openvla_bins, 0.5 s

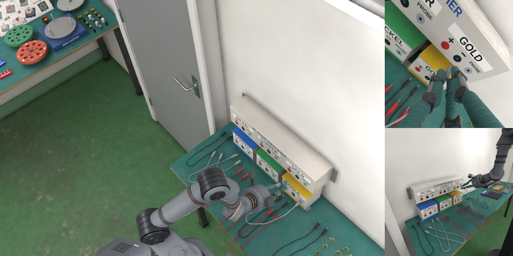R 371 236 1696, 74 -21 63, 27 -78 -57, 14. Base. Camera 2564, -14 -58 -80

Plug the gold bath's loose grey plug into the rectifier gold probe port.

166 140 119 128 129 129 0 128 128 128
